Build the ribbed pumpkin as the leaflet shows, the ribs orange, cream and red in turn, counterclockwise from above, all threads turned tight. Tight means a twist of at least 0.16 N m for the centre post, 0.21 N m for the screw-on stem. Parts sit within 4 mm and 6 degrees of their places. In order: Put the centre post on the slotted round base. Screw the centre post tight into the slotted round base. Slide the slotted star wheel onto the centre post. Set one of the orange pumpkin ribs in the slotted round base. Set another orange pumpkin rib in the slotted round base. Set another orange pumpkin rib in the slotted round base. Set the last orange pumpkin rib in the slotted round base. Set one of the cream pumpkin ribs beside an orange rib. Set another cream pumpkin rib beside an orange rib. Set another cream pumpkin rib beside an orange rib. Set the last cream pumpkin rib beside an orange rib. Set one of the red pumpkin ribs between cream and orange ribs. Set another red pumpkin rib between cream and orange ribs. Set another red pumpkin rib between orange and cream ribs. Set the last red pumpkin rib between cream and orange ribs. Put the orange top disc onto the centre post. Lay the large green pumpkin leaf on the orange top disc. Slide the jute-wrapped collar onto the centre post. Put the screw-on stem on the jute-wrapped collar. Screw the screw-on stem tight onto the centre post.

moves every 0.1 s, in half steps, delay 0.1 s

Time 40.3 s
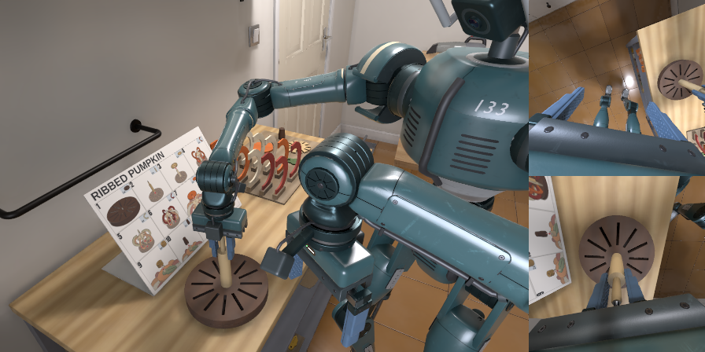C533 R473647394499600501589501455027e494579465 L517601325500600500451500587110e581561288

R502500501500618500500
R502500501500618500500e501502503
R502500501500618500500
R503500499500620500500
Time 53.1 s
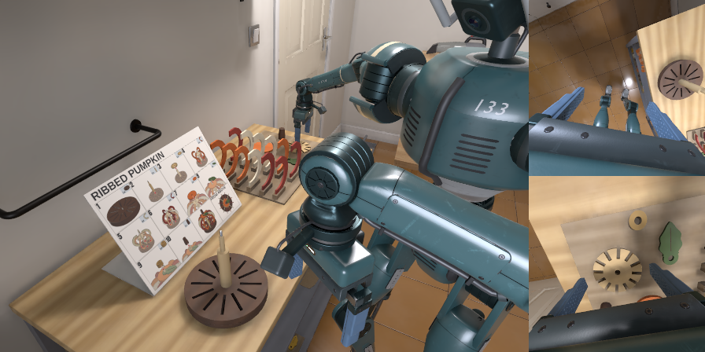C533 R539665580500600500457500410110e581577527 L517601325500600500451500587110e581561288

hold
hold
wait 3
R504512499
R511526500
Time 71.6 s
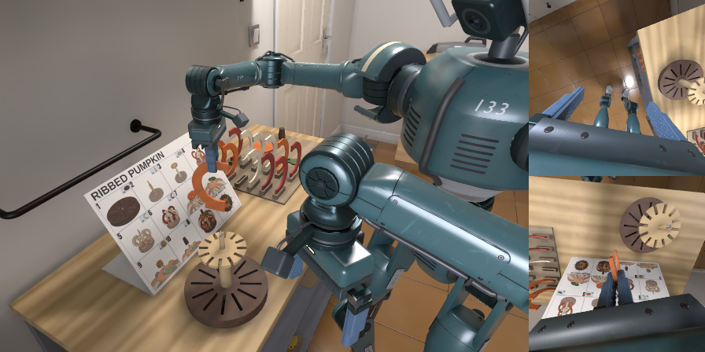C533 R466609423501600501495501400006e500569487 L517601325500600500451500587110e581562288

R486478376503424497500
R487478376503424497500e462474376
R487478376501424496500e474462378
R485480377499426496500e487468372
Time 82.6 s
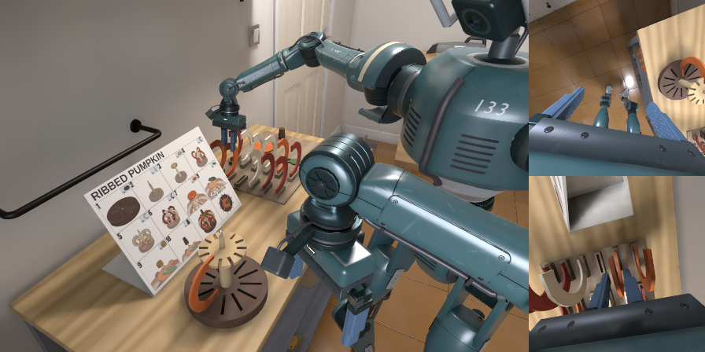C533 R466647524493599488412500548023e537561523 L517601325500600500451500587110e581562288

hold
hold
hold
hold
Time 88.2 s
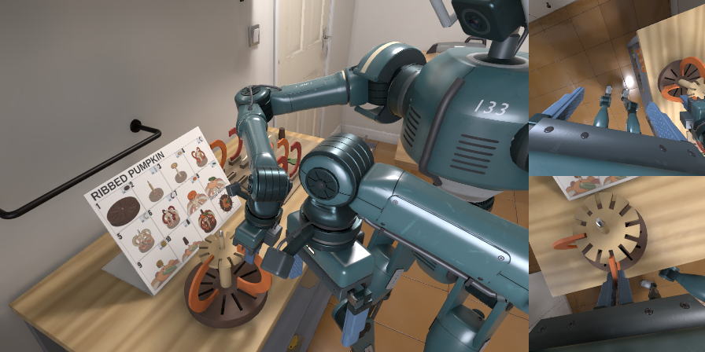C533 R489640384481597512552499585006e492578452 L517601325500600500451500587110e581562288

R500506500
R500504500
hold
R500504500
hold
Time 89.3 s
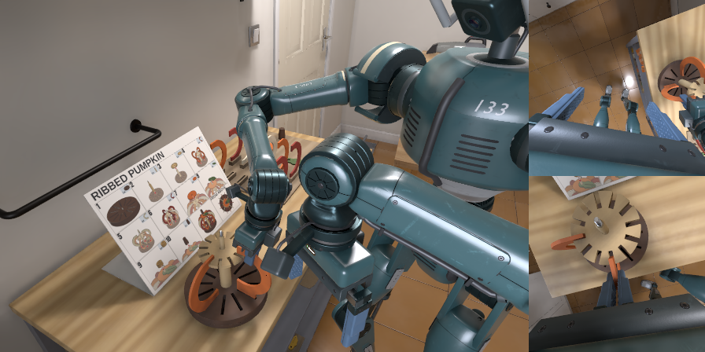C533 R489641385481598511552500585006e492579453 L517601325500600500451500587110e581562288

hold
R499502497
R499502497
R499502497
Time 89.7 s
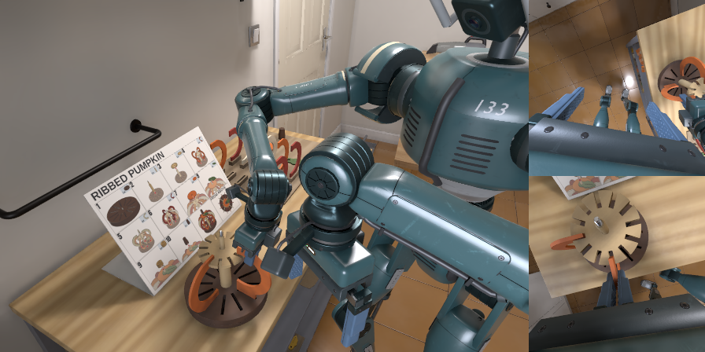C533 R489642385481597512552499585006e493579452 L517601325500600500451500587110e581562288

hold
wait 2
R501498498
R503498497
R503500499
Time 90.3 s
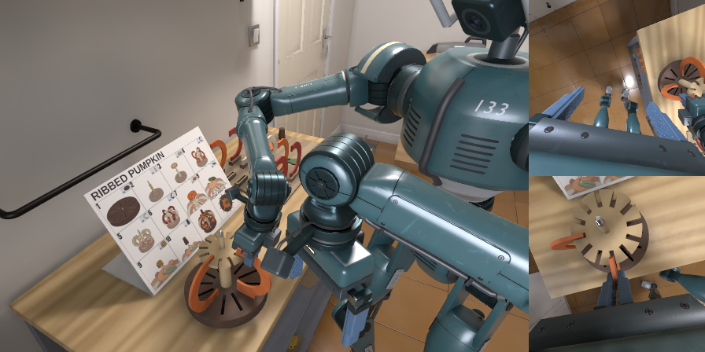C533 R489642384481597512552499585006e493579452 L517601325500600500451500587110e581562288

R500504500
R500506500
R498508499
R497508501499500497500
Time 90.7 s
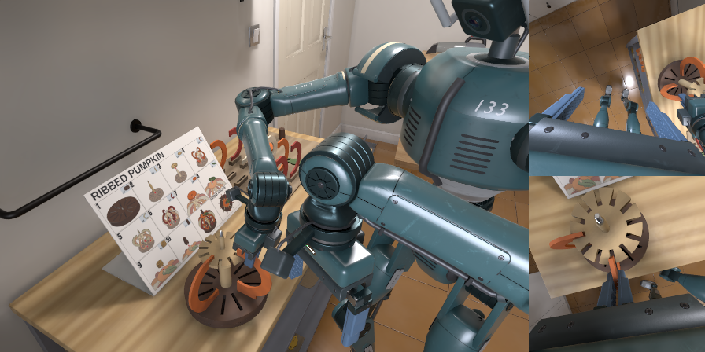C533 R489643384481597512552499585006e493579452 L517601325500600500451500587110e581562288

R497508503497498497500
R495508502495500496500
R500500500500500500500
hold
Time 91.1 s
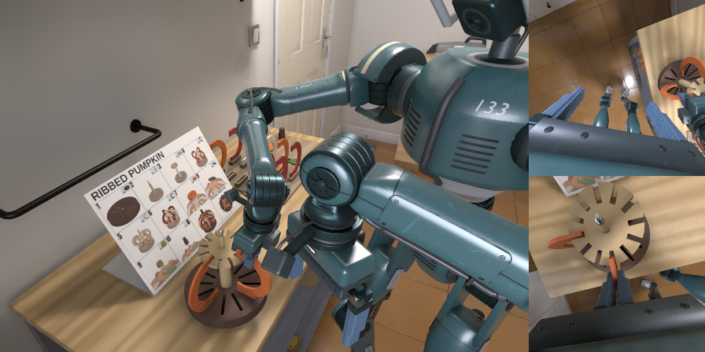C533 R489643384483598511552500586006e493580452 L518601325500600500451500587110e581562288

R501500498500500500500
R500500500
hold
hold
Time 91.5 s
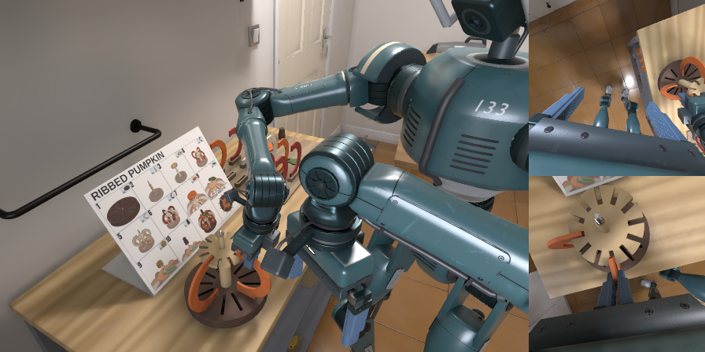C533 R489643384483598511552499586006e493580452 L518601325500600500451500587110e581562288

R503494499499500502500
R503490499
R500492500501500503500
hold
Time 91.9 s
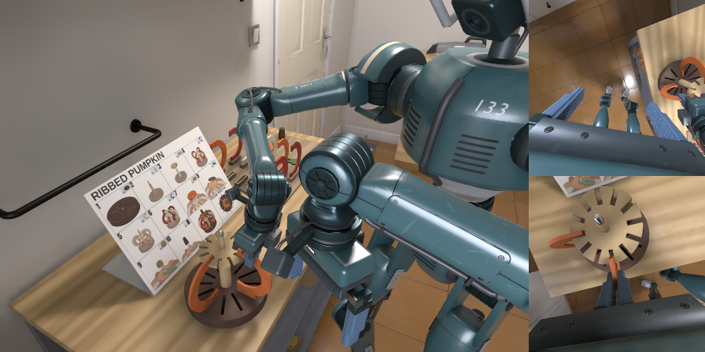C533 R489642384482598511552500586006e493579452 L518601325500600500451500587110e581562288

hold
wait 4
R501500498
R503500497
R505502498
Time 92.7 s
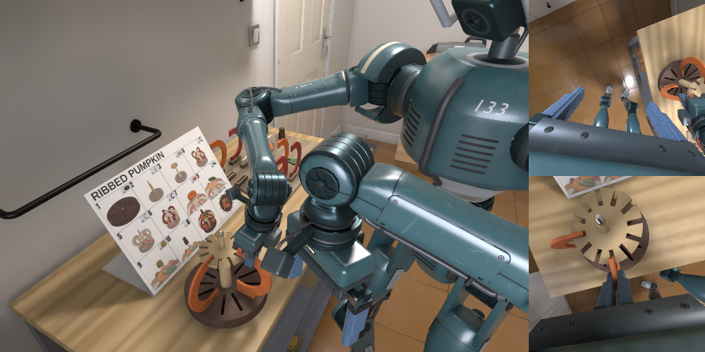C533 R489642384481597512552499586006e493579452 L517601325500600500451500587110e581562288

R503504499
R500506500498498499500
R500506500
R500506500499500497500
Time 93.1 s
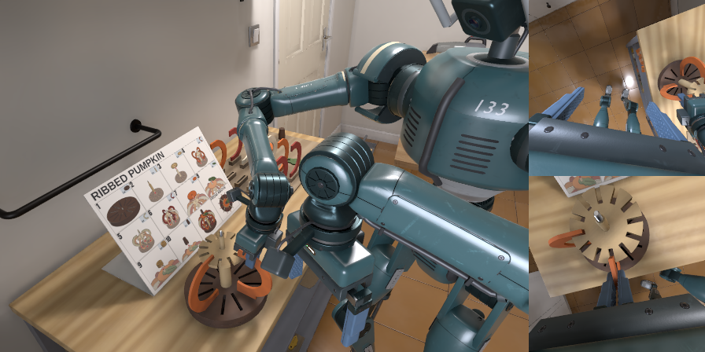C533 R489643384481598511551500586006e493580452 L517601325500600500451500587110e581562288

R497508501497500497500
R497508503495500496500
R495506502496500494500
R495506502498500495500
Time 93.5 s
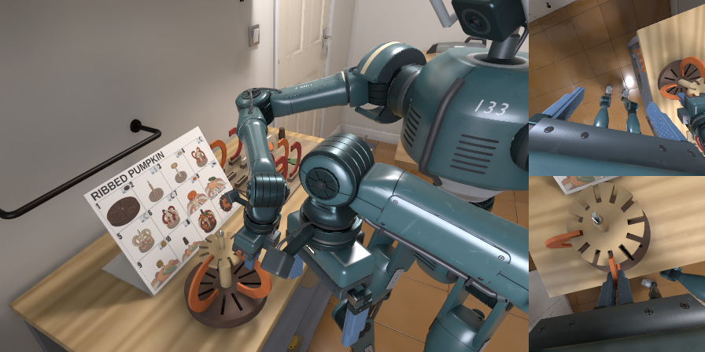C533 R489644385484598509551500586006e493580454 L517601325500600500451500587110e581562288

R497506503497500497500
R497506503497500497500
R495506502497500497500
R496504501497500497500
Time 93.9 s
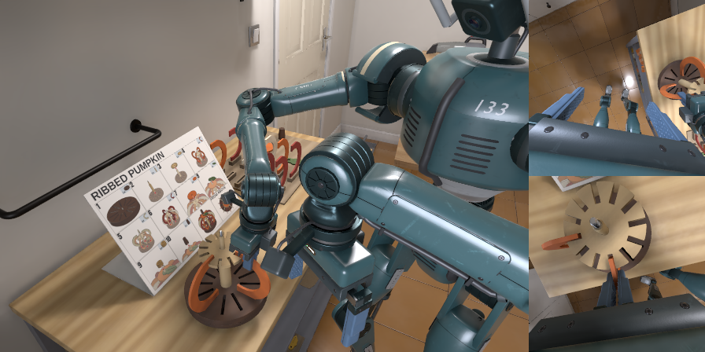C533 R488646385487599507551500586006e493581455 L518601325500600500451500587110e581562288

R497502501
hold
hold
R500502500500500500518
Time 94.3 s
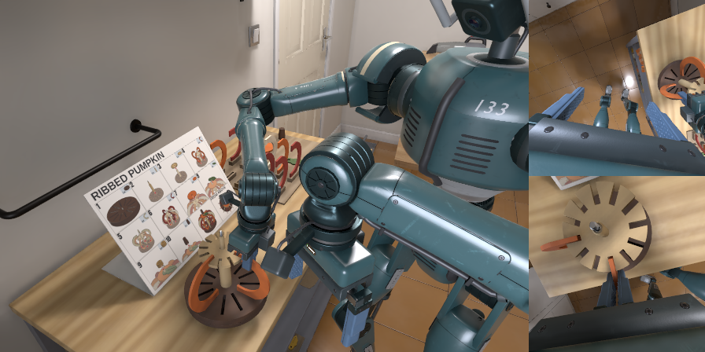C533 R488646385488599507551501586006e493581456 L518601325500600500451500587110e581562288

hold
hold
hold
hold
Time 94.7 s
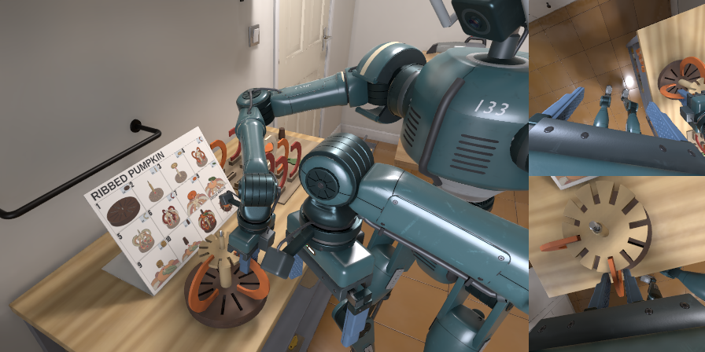C533 R488646385488599507551501586024e493581456 L517601325500600500451500587110e581562288

hold
R500490500
R500472500
R499452502500502500500
R499440504500504500500
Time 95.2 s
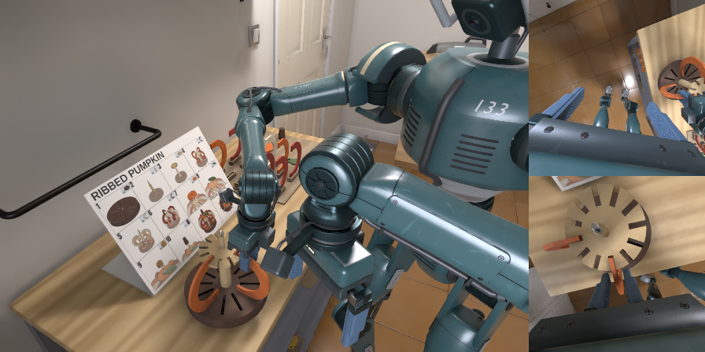C533 R488642385488599507551501586024e493579456 L517601325500600500451500587110e581562288

R498446516497518501500
R499466538495540502500
R500486559490560503500
R499496574489576502500
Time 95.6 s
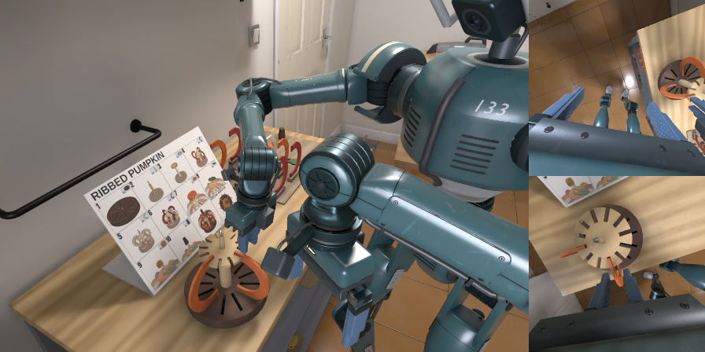C533 R487633391487599506568504573024e493576465 L517601325500600500451500587110e581562288

R499500580487582502500
R496500582487584502500
R493500583489584502500
R493500585489584500500
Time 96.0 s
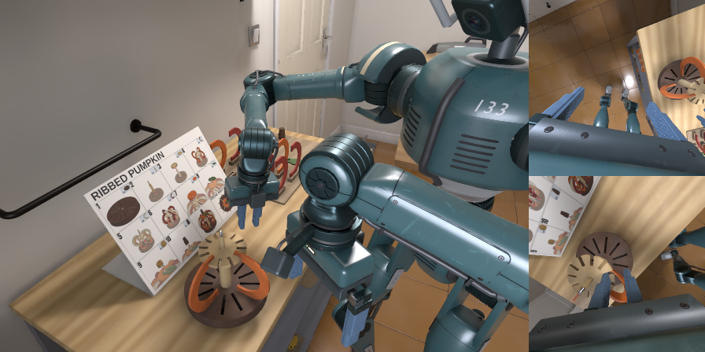C533 R487632408488599503597511520024e499576484 L517601325500600500451500587110e581562288

R491500584487584500500
R489498583487584500500
R488498585488584498500
R486500586488584498500
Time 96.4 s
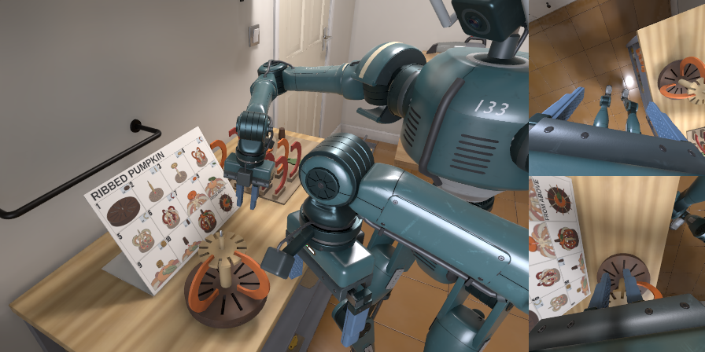C533 R485632427489599500590510458024e510572502 L517601325500600500451500587110e581562288

R483500588490584498500
R481500587489584496500
R481500589489584496500
R478500590489584496500
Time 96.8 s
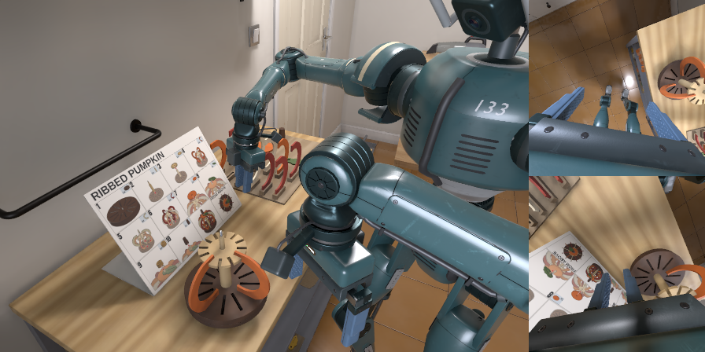C533 R481632446490600497548502412024e523566515 L517601325500600500451500587110e581562288

R478500590489584496500
R478498590489584496500
R478498590491582495500e544482525
R475500591490582492500
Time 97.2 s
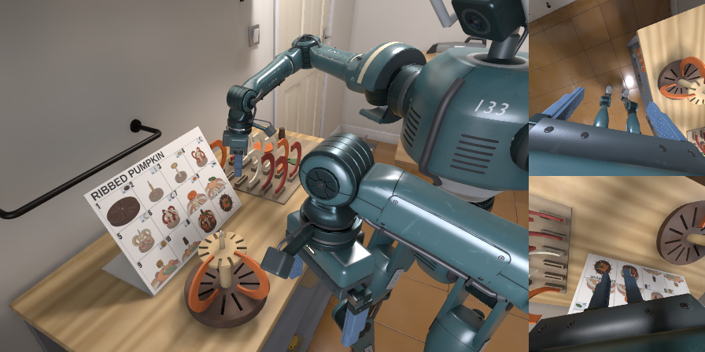C533 R477632466491599495486493401024e535560521 L517601325500600500451500587110e581562288

R471500592489584494500
R472500594490584492500
R470500593490582492500
R465500596490582492500
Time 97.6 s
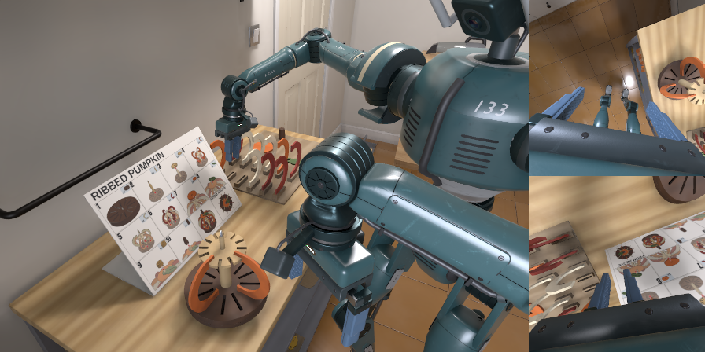C533 R471632486492599492430488429024e540557524 L518601325500600500451500587110e581562288

R463500597491584490500
R460500598491584490500
R459498600491582490500
R457498601491582488500
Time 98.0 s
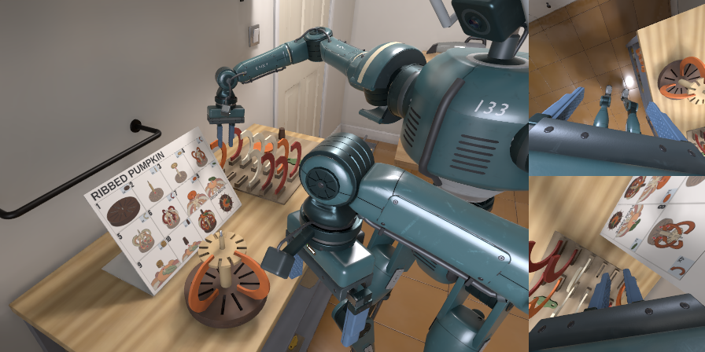C533 R463632508492599489402491485024e539558523 L517601325500600500451500587110e581562288

R459502596493578489500
R463506584495570492500
R472514564496552494500
R484526537498528495500
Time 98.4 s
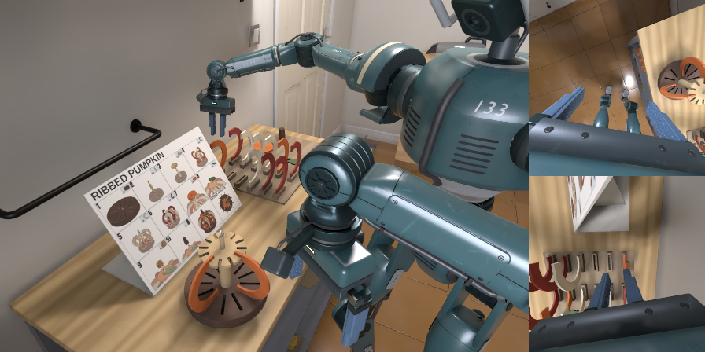C533 R455632527493599487408499540024e530562519 L517601325500600500451500587110e581562288

R495528515501512498500
R499516504
hold
R500500500500498500500
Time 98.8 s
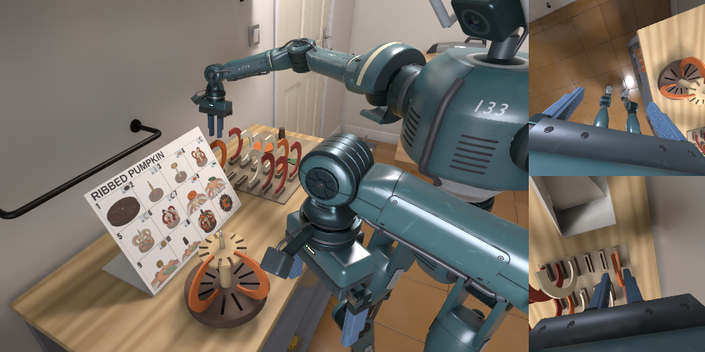C533 R454636530493599487412500548024e528564518 L517601325500600500451500587110e581562288

hold
hold
hold
hold
R500520500
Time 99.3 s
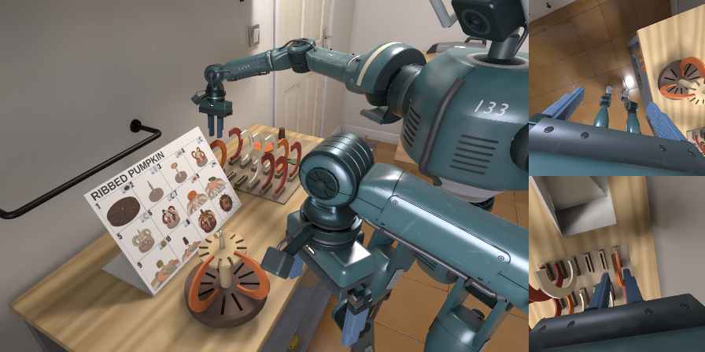C533 R454636530493599487412500547024e528564518 L518601325500600500451500587110e581562288

R502540501
R502548501502500501500
R502544501
R500528500
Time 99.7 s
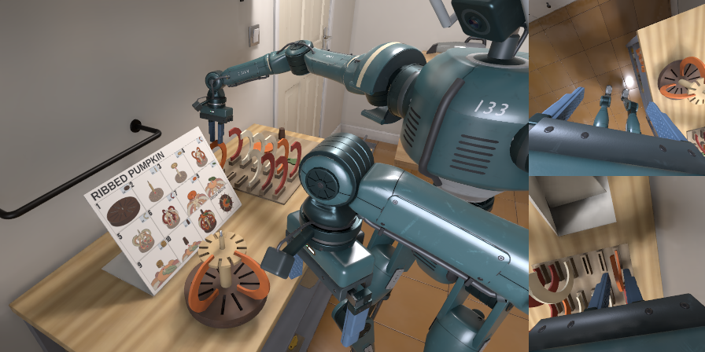C533 R454644530493599487412500547024e526566517 L517601325500600500451500587110e581562288

hold
hold
hold
R500498500500502500476
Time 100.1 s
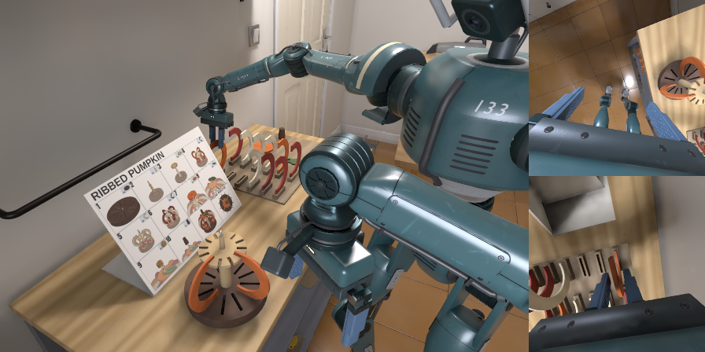C533 R454647530493599487412499547024e526567516 L518601325500600500451500587110e581562288

hold
R500500500
hold
hold
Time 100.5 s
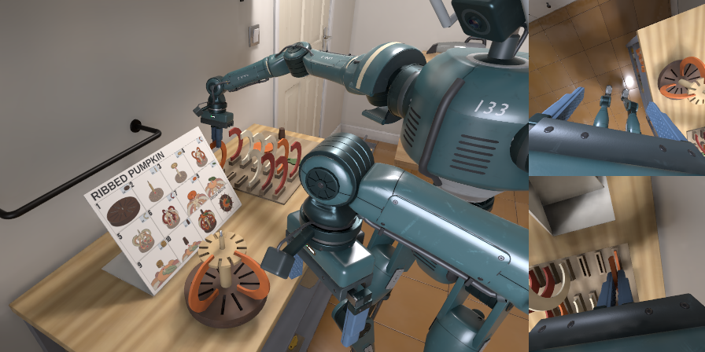C533 R454647530493599487412499548006e526567516 L518601325500600500451500587110e581562288

hold
R500490500
R500474500
R500450500
R500424500500498500500
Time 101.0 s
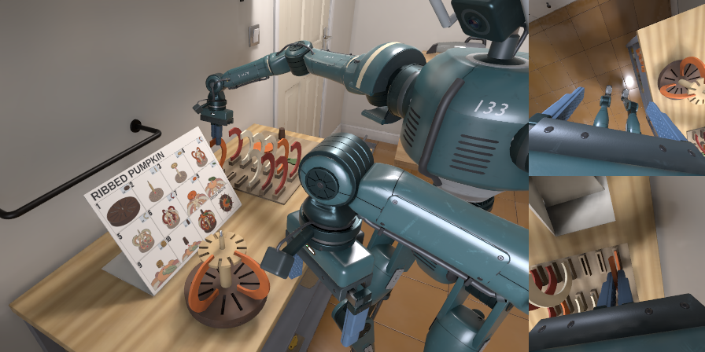C533 R454641530493599487412500548006e527565518 L517601325500600500451500587110e581562288

R501402498
R503386492500498500500
R509384476500492500500e526488516
R520396450502486501500e530492517
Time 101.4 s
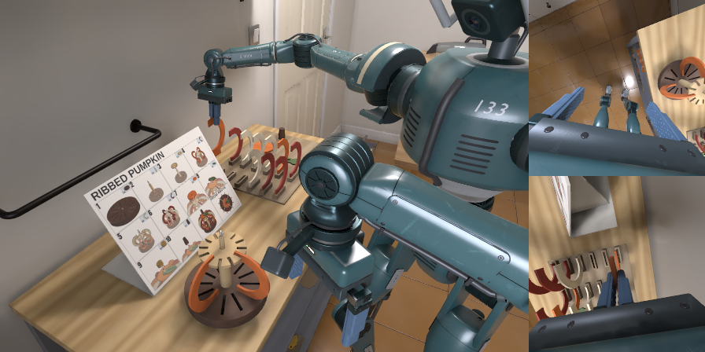C533 R455618528493599487411499545006e533561521 L517601325500600500451500587110e581562288

R531424420502478501500
R541462398503472499500
R543490386503468499500
R542506379503466499500
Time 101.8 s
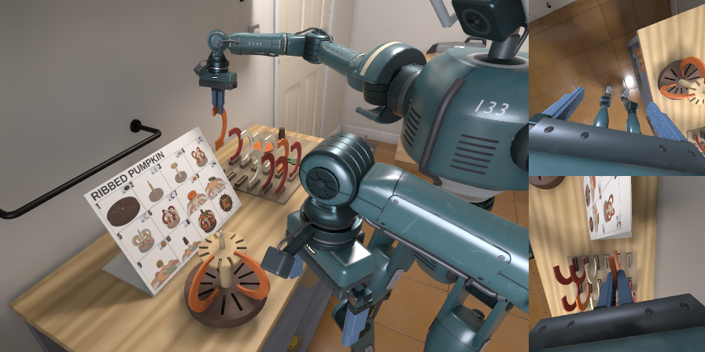C533 R463607508494599489404498527006e540558524 L518601325500600500451500587110e581562288

R536512377503464499500
R529514374502460501500
R523516372502458501500
R516516374503458499500
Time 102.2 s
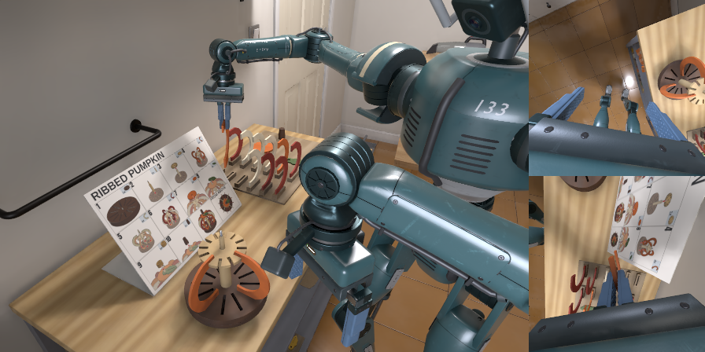C533 R469610481497600491400497499006e536559522 L518601325500600500451500587110e581562288

R507514375501458498500
R501514375501458498500
R498516376503456499500
R494514375503454499500e418526434
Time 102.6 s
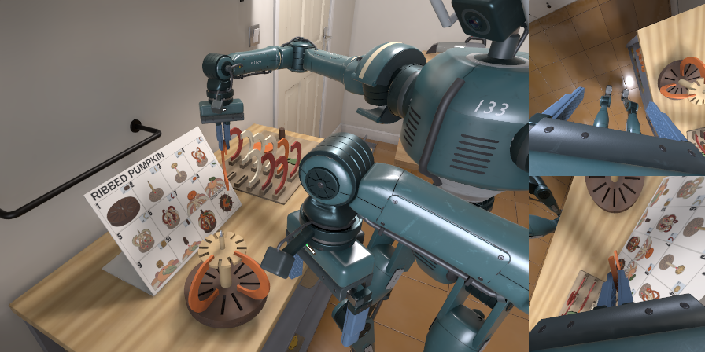C533 R469613454501600493406498467006e520566512 L517601325500600500451500587110e581562288

R487514376501454498500e421520425
R475512380500454500500
R461516386500454500500
R444516390500452500500
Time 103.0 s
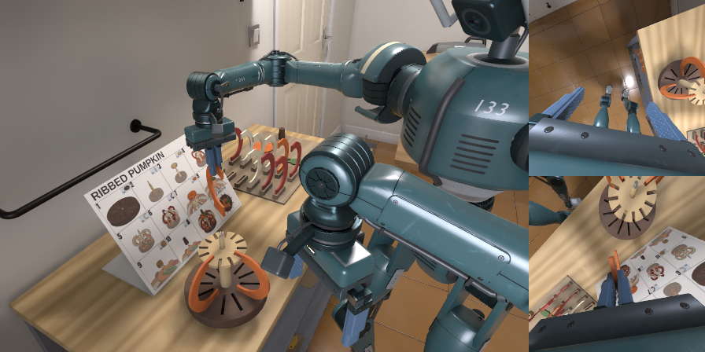C533 R464616428504600495423500437006e503570493 L518601325500600500451500587110e581562288

R436514400500454500500
R435512410498458499500
R447524434498468499500
R471546462499482497500
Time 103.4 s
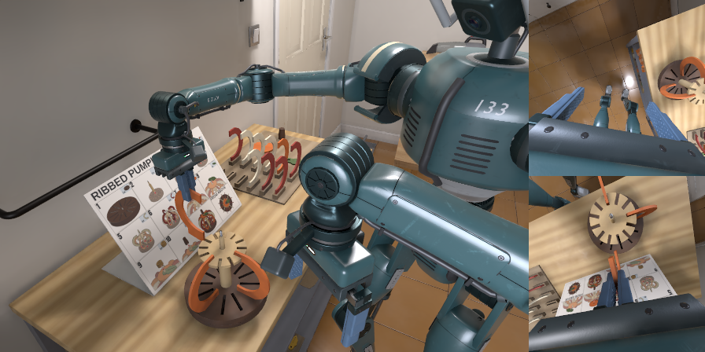C533 R451620409508600496446501416006e494573470 L517601325500600500451500587110e581562288

R494562481496492494500
R509568488491498490500
R515564488490502488500
R513552488492502487500
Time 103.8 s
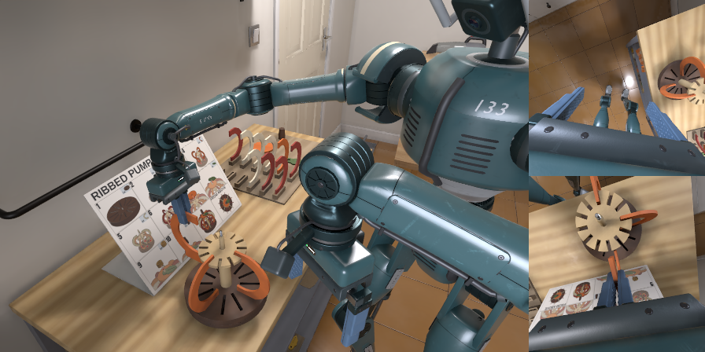C533 R452633405514599492448500414006e494579466 L517601325500600500451500587110e581562288

R509534493
R503514497499500497500
R502504501
hold
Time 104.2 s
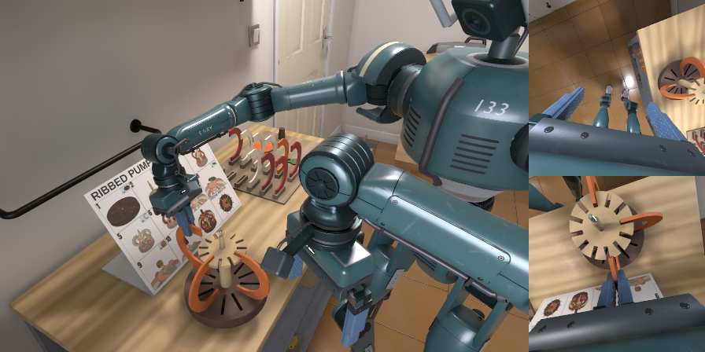C533 R453638404518598490448501414006e494581465 L518601325500600500451500587110e581562288

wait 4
R506504502
R510510502
R515512501
R515512501
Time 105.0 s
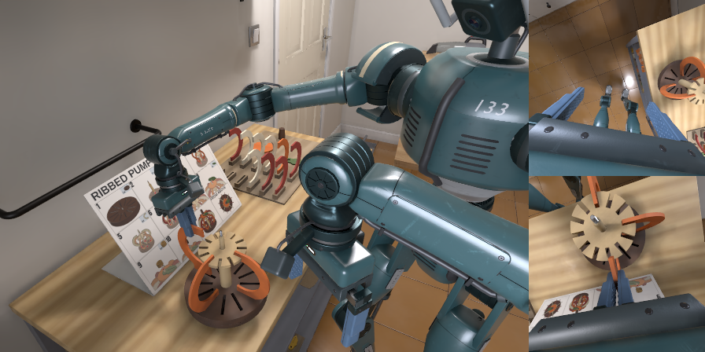C533 R455639404518598490448501414006e495582466 L517601325500600500451500587110e581562288

R508510501
R502508501
R500506500
R500506500
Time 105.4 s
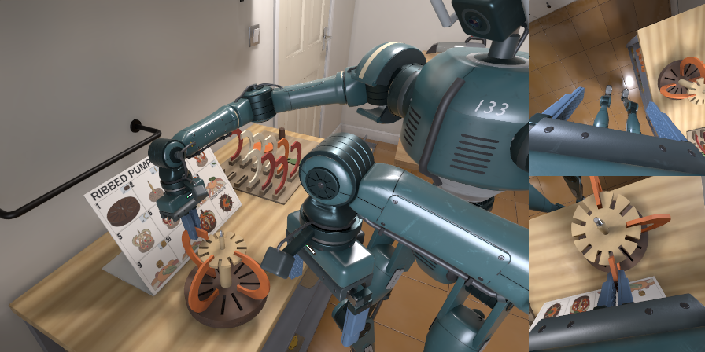C533 R456641405518598490448501414006e495583467 L517601325500600500451500587110e581562288

hold
hold
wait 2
R499500504
hold
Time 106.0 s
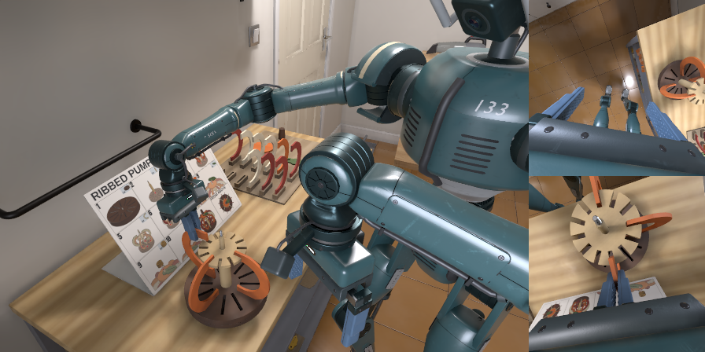C533 R456642405518598490448501414006e495583467 L517601325500600500451500587110e581562288

R499502502
R502506501
R502506501
R502506501
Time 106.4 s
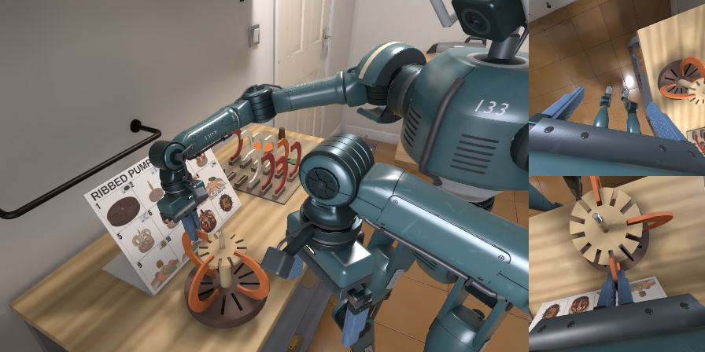C533 R456643405518598490448500414006e495583467 L517601325500600500451500587110e581562288

R503508499501500503500
R505510498503500503500
R505510498504500506500
R506510496
